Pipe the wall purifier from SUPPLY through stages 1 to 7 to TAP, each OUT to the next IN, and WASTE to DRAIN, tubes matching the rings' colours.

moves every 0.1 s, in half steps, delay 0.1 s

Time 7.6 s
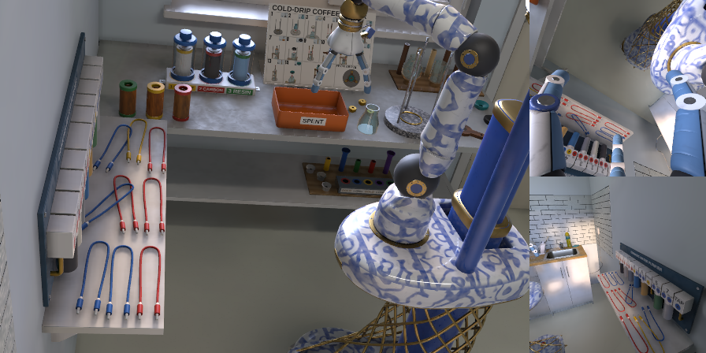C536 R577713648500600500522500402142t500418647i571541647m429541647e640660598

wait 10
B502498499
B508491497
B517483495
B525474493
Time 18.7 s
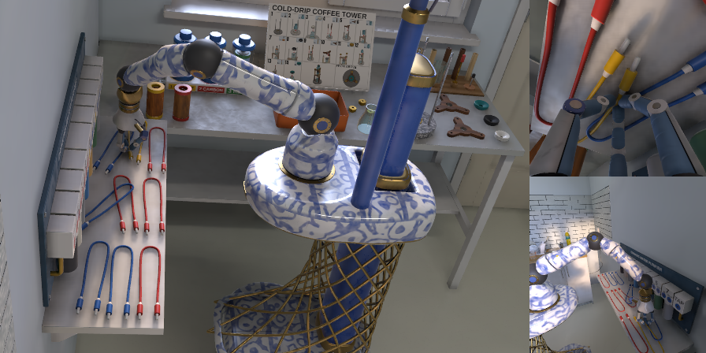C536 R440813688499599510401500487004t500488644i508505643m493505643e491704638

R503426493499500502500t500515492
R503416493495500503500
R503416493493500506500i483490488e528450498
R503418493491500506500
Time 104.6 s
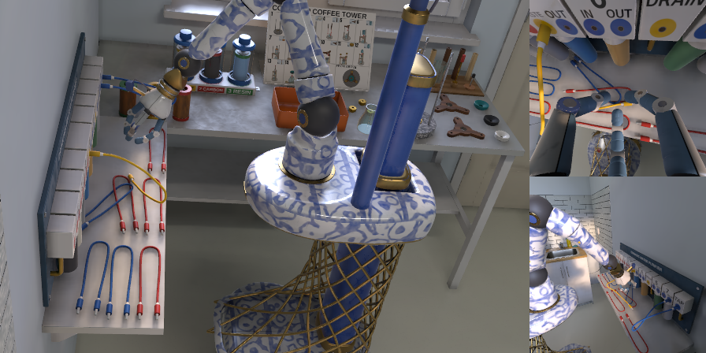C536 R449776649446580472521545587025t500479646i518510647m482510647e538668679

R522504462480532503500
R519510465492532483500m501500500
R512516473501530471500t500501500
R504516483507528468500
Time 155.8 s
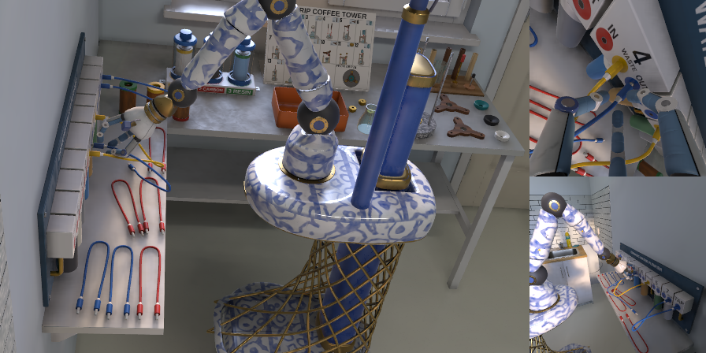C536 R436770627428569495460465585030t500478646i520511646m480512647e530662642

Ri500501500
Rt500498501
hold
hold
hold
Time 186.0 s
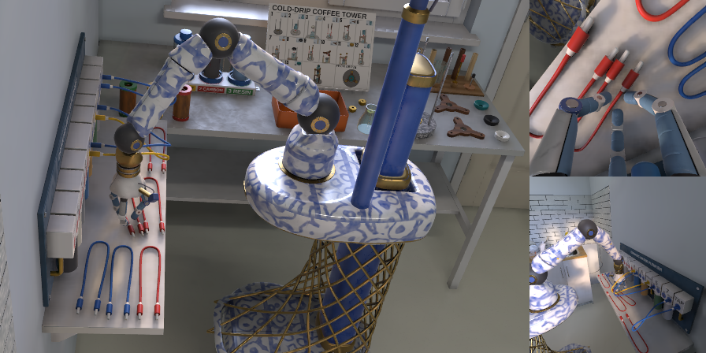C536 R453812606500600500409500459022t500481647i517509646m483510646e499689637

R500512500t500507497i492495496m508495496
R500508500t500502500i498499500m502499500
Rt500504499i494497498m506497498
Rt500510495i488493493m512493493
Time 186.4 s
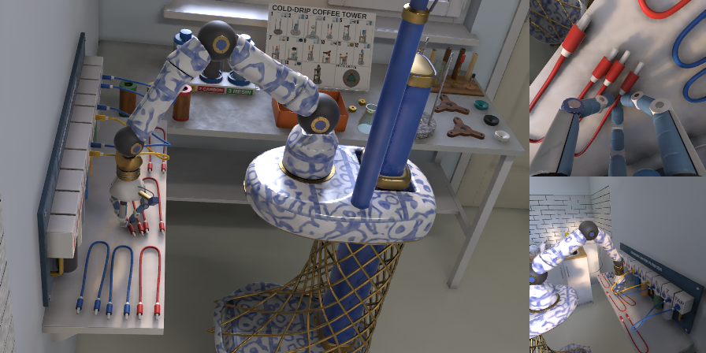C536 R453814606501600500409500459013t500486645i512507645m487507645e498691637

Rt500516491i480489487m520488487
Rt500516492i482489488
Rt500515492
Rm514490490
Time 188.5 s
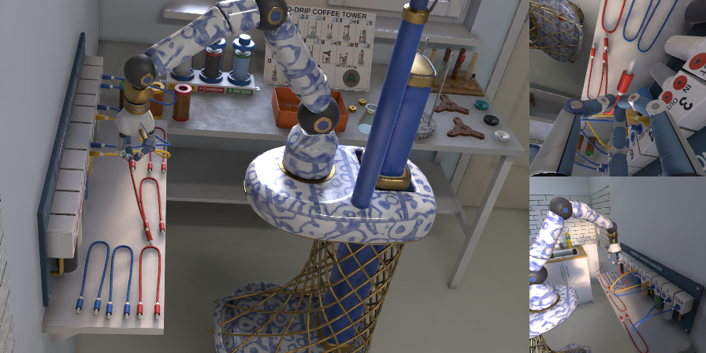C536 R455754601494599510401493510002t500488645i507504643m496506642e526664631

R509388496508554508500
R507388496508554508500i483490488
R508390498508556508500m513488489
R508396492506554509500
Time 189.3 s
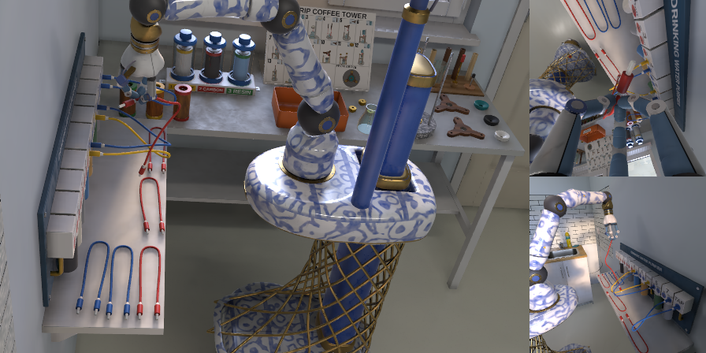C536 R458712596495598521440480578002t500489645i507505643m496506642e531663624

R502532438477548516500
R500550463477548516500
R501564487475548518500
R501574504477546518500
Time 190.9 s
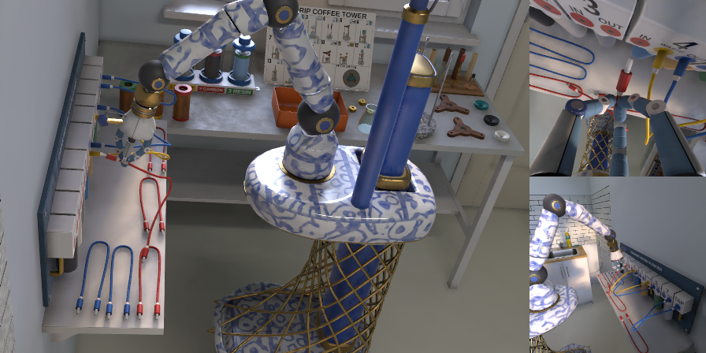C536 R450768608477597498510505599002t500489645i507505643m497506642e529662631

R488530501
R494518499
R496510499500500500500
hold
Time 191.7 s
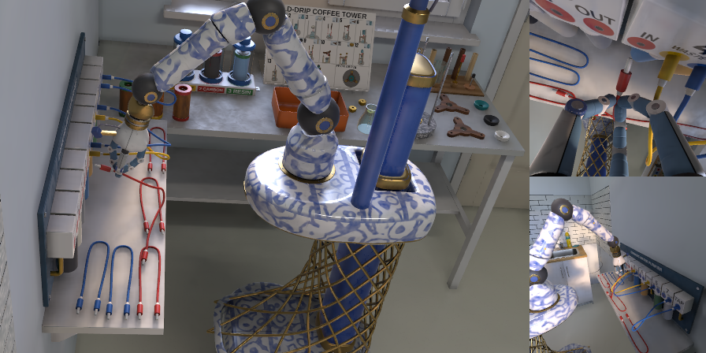C536 R447776609477597498510504599002t500489645i507505643m497506642e524666630

R495490503501500485500
R489478507504500472500
R485476506504500466500
R486478503503500469500
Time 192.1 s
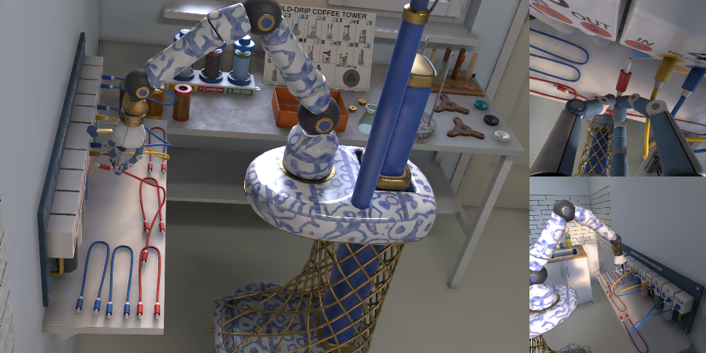C536 R446774609487599499510502599002t500489645i507505643m497506642e520668630

R488486501501500479500
R490494500
R492498500
R492500500
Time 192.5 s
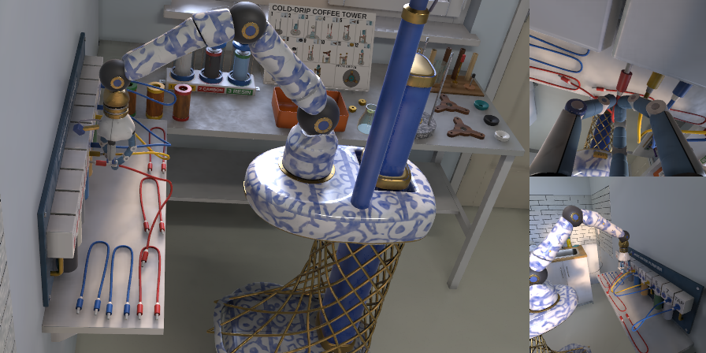C536 R444771610503600501510499599002t500489645i507505643m497506642e514674630

R494500499
R496500499
R500496498499504506500
R501494496498506511500
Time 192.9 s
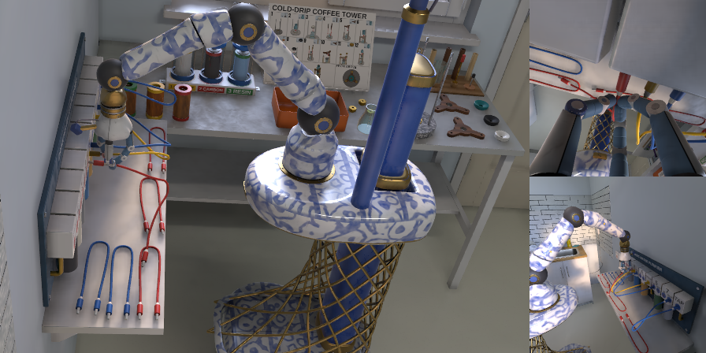C536 R443771609503600501510499599002t500489645i507505643m497506642e513675630

R501492496497506513500
R501492496497506513500
R501492498499506513500
R501492498500506510500
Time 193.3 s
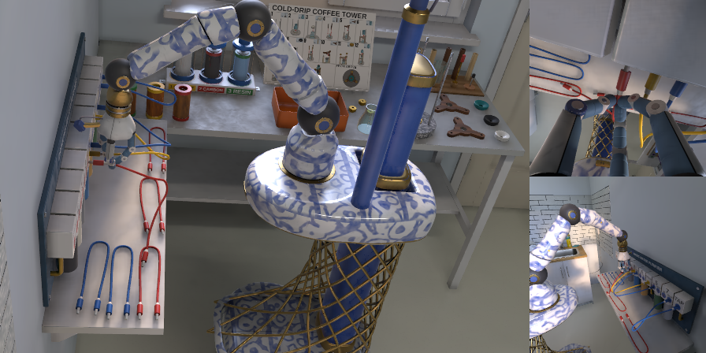C536 R443770609494600499515502599002t500489645i507505643m496506642e517671630

hold
hold
hold
hold
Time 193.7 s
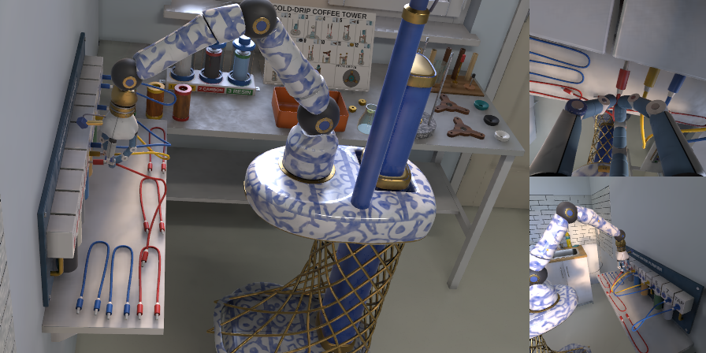C536 R443769608490599499517502598002t500489645i507505643m496506642e519669629

R498502500499500502500i484490489m512488490
R496502499t500515492i485491490m511489492
R494500499t500514493i487492491m510490493e496502507
R489500498500500502500t500513493i487492492m509490493
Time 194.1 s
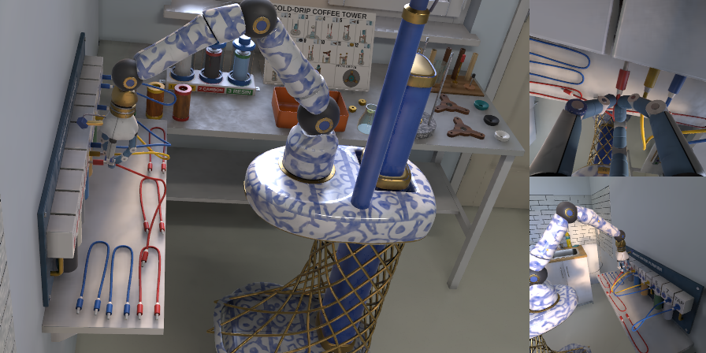C536 R443769608489599499517503598002t500489645i507505644m496507642e519669630

R485502499i488492492
R485500499t500512493m508491493
R487502499t500512494m508491494
R490500500i488493493
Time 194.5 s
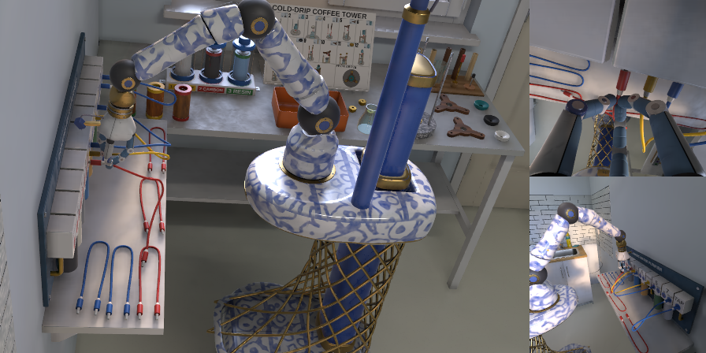C536 R441769608489599499517503598002t500489646i507505644m497507643e518670630

Ri489493493
hold
hold
Rm508492494
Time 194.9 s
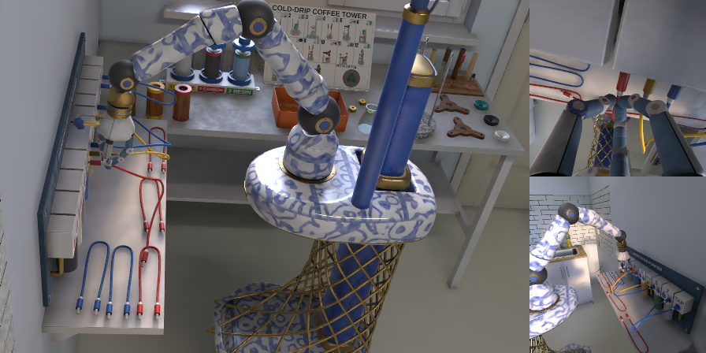C536 R441770608489599499517503598002t500489646i507505644m496507643e517671630

R494498499t500509495i491494495m505493496
R496498501t500500498i500499499m496498500
R498500500t500491500i510505502m487504503
R498500500501498504500t500488501i513506503m485505504
R500500500502490510500t500488502i512506503m485505504
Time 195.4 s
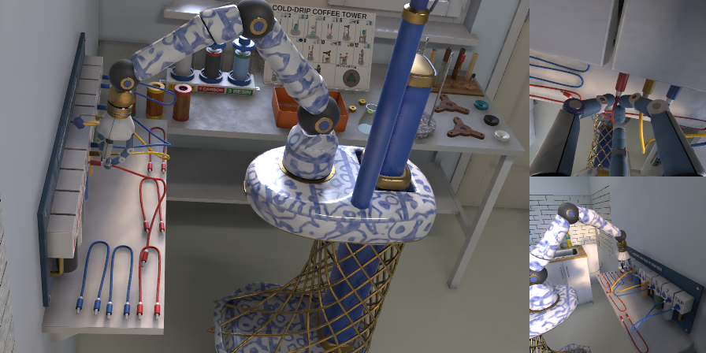C536 R440769608488599499517503598011t500484645i511507645m491508644e518670630

R502500500503482520500t500495501m487504503
R502502500505476530500m489503502
R500502500508472533500
R500502500508468535500
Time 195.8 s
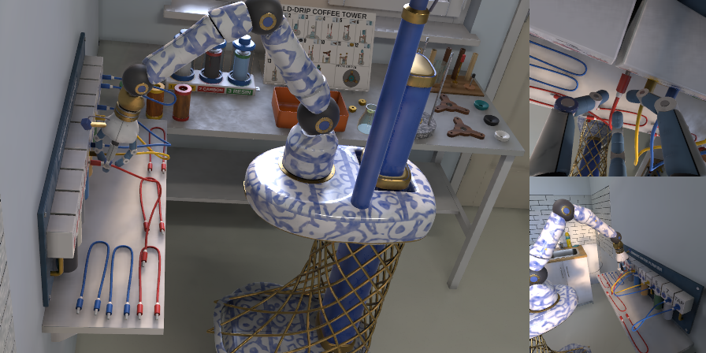C536 R440770608472596499503502600033t500477647i520511647m477513647e522667630

R500502500508468535500m498500500
R500502500508468535500m504499500
R500504500508468535500m505499499
R500504498508468535500m505499499
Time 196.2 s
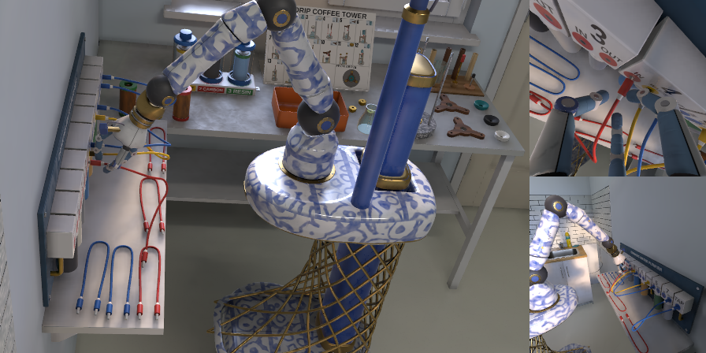C536 R439770608449586495479493598034t500477647i520512647m476513647e529663629

R500504498506470536500
R499502496505472532500m502499500
R498500499506476527500i500497499
R496502501505482521500
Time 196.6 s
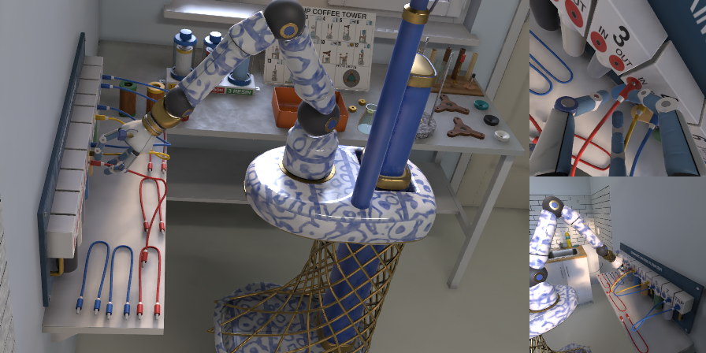C536 R439770607432572485462482591032t500477647i521513647m479512647e534663619

R498500500503490514500
R500500500501496506500
hold
R499500502
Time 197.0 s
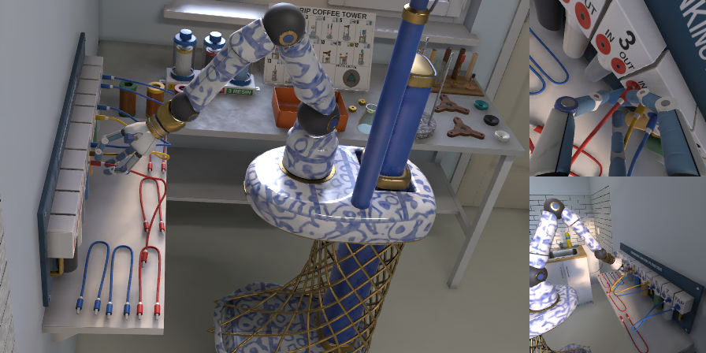C536 R438770607427566482457477587030t500477647i520511646m480511647e534664614

Ri500501501
hold
hold
R496500501
R494502499t500503500i497498500m503499500
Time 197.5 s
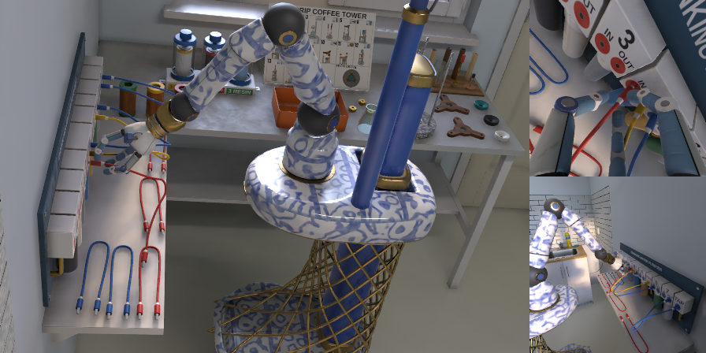C536 R438770607427566482457477588031t500477647i520512647m480511647e534664614

Rt500506500i495497500m505497500
Ri494497500
Rt500506500i499499499m505497500
Rt500506500m505497500
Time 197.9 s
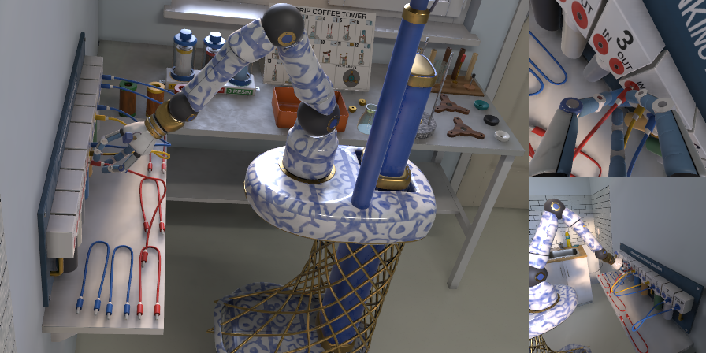C536 R438770607427566482458477588023t500482647i518511648m484509647e533665614

Rt500506500m505497500
Rt500506499m506497499
Rt500506500m506497500
Rt500501500m505497500
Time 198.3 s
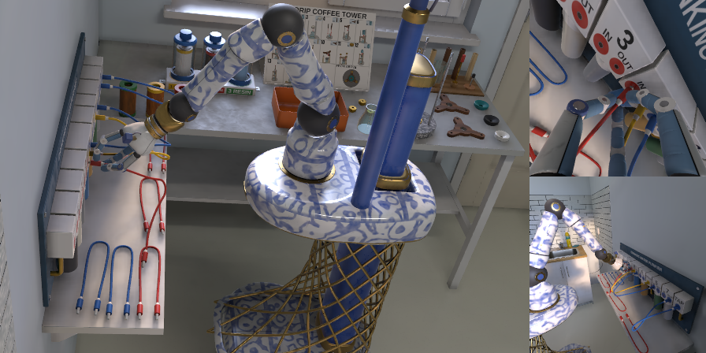C536 R438771607427566482457477588014t500489647i519511647m490506647e533665614

Rt500501499i498498499m502499499
Rt500509495i488493495m511494493
Rt500515492i481489490m518490487
R498500500t500516492i480488490m518490488
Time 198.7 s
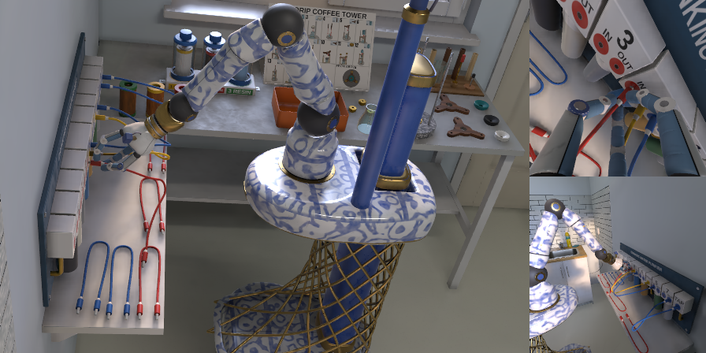C536 R437770607427566482457477588012t500490646i519511647m492505647e533665614

R494502501t500516491i478487488m520488486
R488504501t500517490i477487487m522487484
R484506500t500519489i475486485m524486482
R479506499
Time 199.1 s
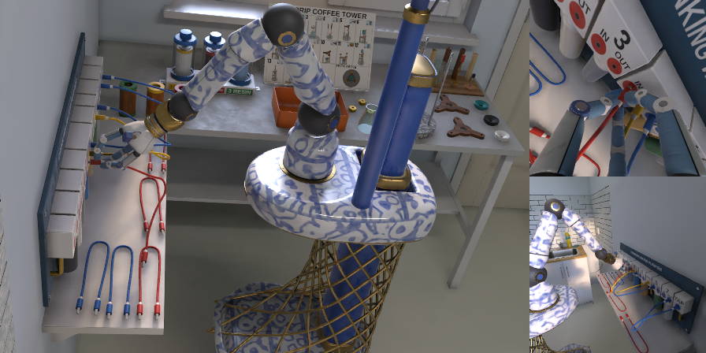C536 R437770608427566482458477588009t500492646i517509646m492505646e533665614

R475508498
R471510499
R469510499
R467510497
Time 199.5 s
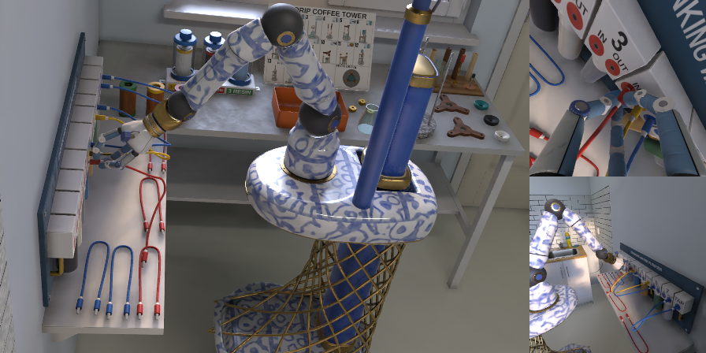C536 R436770608427565482457477587008t500491646i516508644m491503646e532665614

R467510497
R471510499
Ri478488489
hold
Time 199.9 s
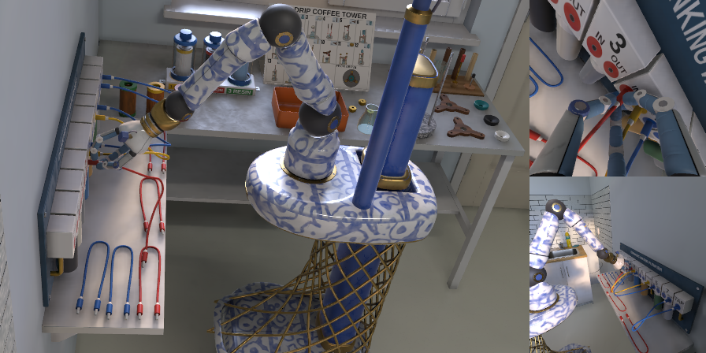C536 R435770607427566481457477587009t500489647i515508644m491501646e531666615

hold
hold
R480508501e492508492
R488508501
R496508501
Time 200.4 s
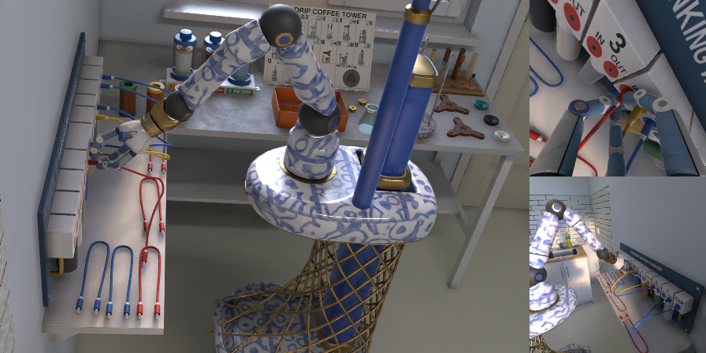C536 R435770607427565481457477587009t500489647i516508644m491501646e531666614

R504508501
R506506501501500498500
hold
R504506501i476487486
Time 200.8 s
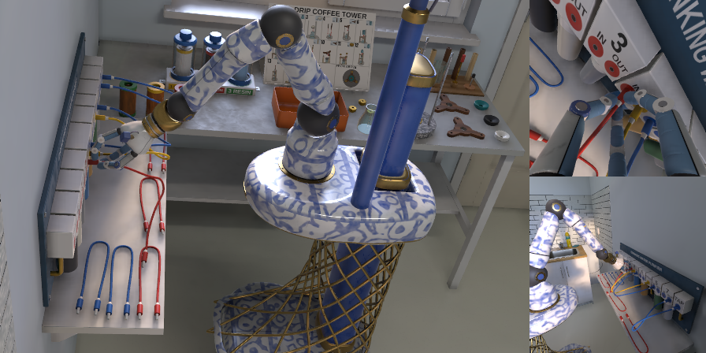C536 R436770607426565482457476587009t500491647i517509645m492503646e533666613

hold
hold
R500500500500500500500
hold
hold
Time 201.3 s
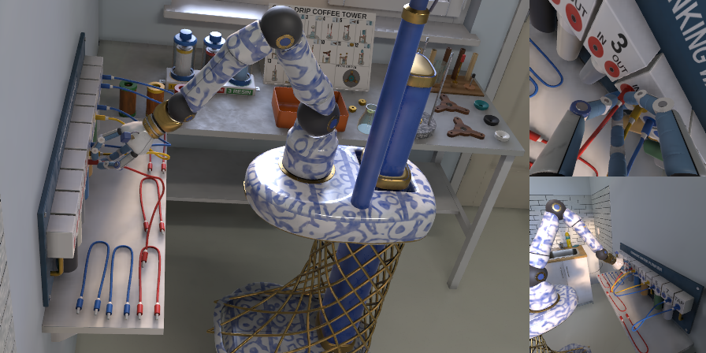C536 R435770607425564482458476587008t500491647i516509645m492504646e533666612

hold
Rt500518489i478487487m522488483
R504504501501500496500t500509494i485491493m513493491
R506506501501500494500t500496499i495497499m499502498
Rt500490500i500500501m492506500
Rt500490500m491506500
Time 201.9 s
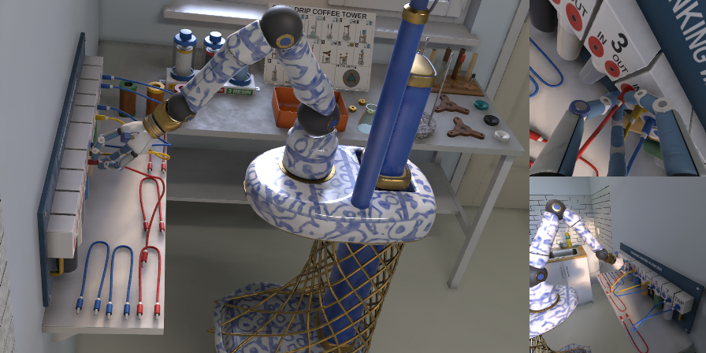C536 R436770607426565482458476587010t500490646i517509646m491504646e533666613

Rm491505501
Rt500498500m493504501
Ri497499499m495503501
Ri497498499
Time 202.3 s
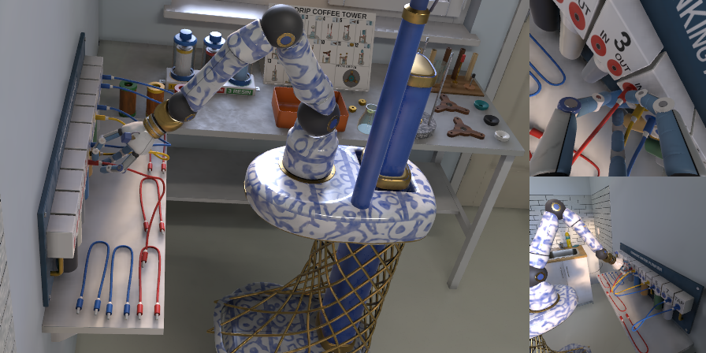C536 R436770607427566482457477587024t500480646i518511647m483510646e533665613

R500504502
R502502501i496498499
R504500501i496497499m499500501
R509492502501498498500i495497499m500500501
R519474504509492496500
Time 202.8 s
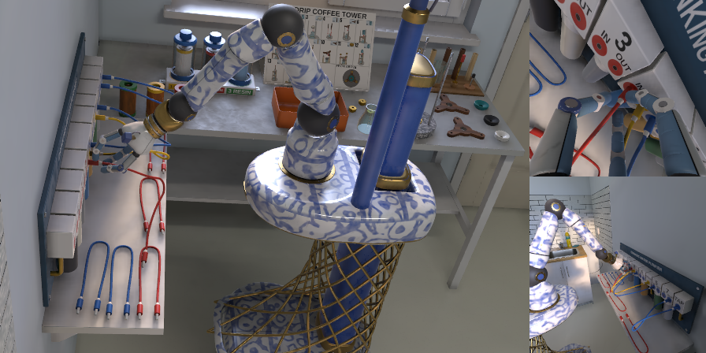C536 R437770607427566482457477587026t500481646i518511647m481511647e533665613

R536462496517486492500m501500500
R559462472525478486500i501500500m502499500
R579472449533474482500i502501500m502499499
R587484435536470479500
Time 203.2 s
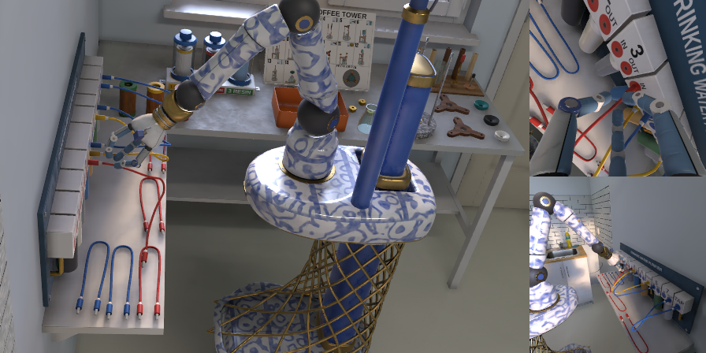C536 R447763604434574483445468577022t500481646i515508646m482510647e542659621

R592494425536470479500
R591496422536470479500
R596500418536470479500
R594500419536470479500
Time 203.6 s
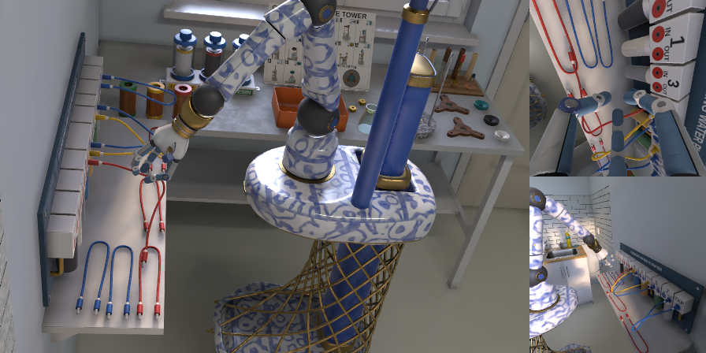C536 R466762589448585492425460553022t500481646i516509646m483510646e551655626

R587506424536470479500
R571520436536470479500
R545542455534470480500
R508574482532472480500
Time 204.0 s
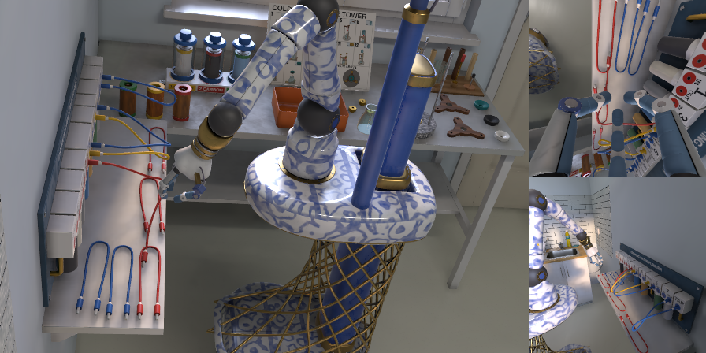C536 R483764575461592506411460524022t500481646i516509646m483510646e552656621

R479598505529476483500e428546437
R465610516518484490500
R464608521509492494500
R469594517
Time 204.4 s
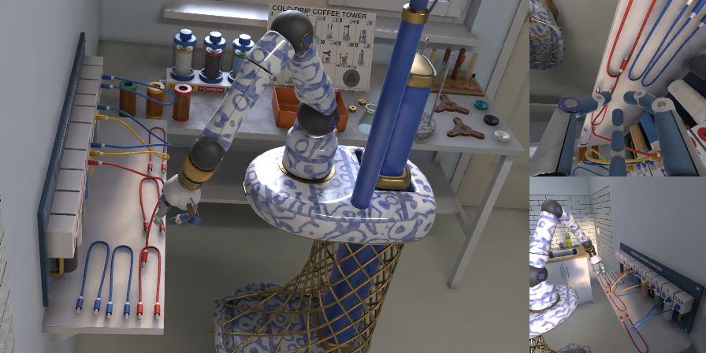C536 R479786577469593517405468504022t500481646i516509646m483510646e539665607

R475572514
R484550510
R489532507
R495516503
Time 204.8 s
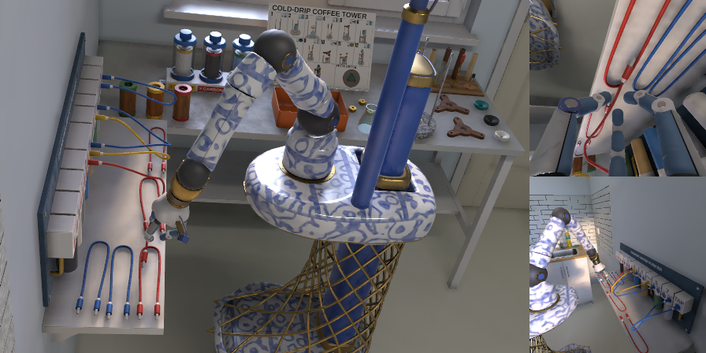C536 R475800579469593518405468503022t500481646i516509646m483510646e530674599

R497506503
hold
R500500500
hold
hold
